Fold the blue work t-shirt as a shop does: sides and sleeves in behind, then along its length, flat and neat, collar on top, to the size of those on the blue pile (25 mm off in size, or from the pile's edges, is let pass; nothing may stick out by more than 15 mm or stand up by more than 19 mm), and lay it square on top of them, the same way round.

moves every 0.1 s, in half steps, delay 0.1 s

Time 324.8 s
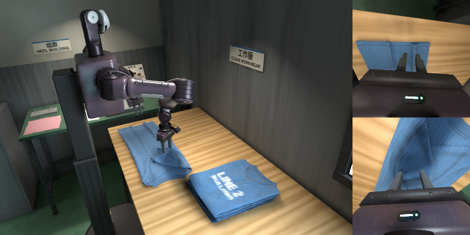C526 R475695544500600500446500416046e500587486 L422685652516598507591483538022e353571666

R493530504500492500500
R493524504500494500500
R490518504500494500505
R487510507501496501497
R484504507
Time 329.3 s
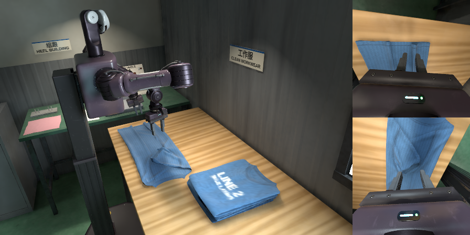C526 R466663539500600500422500438048e499568479 L422685652516598507591483538022e353571666

hold
hold
B499498502
B496494510
B491487521
R496498493501502499500 B486479532
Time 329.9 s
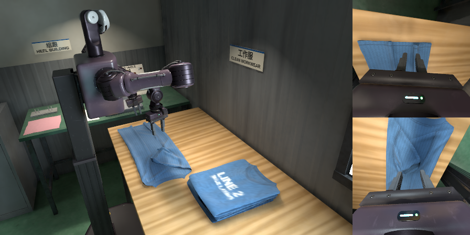C526 R465663539499600500424499435048e500568479 L418685650515599507589483541022e348571662

B482472541
B479466550
B477461558
B474456565
B472453570
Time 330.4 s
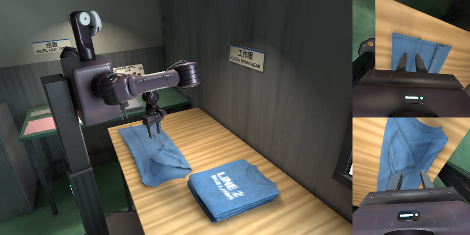C526 R461662530500600500438500422048e507568479 L392685630514599510579483559022e322571628

R500500497 B471450573
B471448576
B470448577
B470449576
B471450573
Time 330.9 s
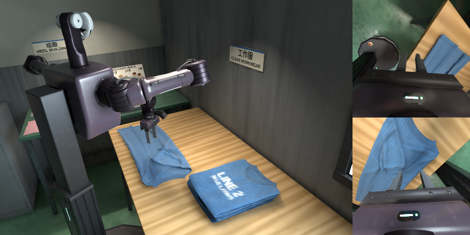C526 R458662519500600500463500407048e518568484 L363685594510598514559483579022e297571572

B473453570
B475457564
B477462557
B480467550
B483473541
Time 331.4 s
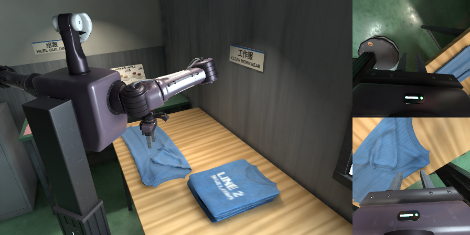C526 R459662509500600500486500401048e525568490 L349685560507598516538483591022e290571523

B487480531
B491487520
B496494509
hold
hold
